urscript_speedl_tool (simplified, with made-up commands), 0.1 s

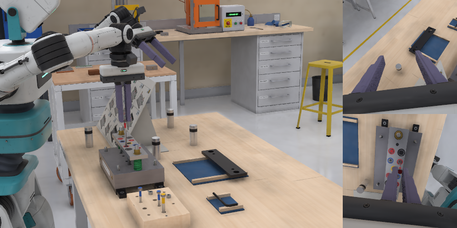R -156 426 1520, 0 100 0, -95 0 -32, 10. L -24 315 1873, 68 64 -36, -47 0 -88, 72. Base. Camera 636, -1 27 96, 100 3 0

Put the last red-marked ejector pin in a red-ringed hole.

right: speedl(in_tool([0.000, 0.001, 0.070, 0.00, 0.00, 0.00]), a=5)
right: rq_move(255)
left: speedl(in_tool([0.000, 0.000, 0.000, 0.00, 0.00, 0.00]), a=5)
left: rq_move(112)
set_base([0.000, 0.000, 0.00])
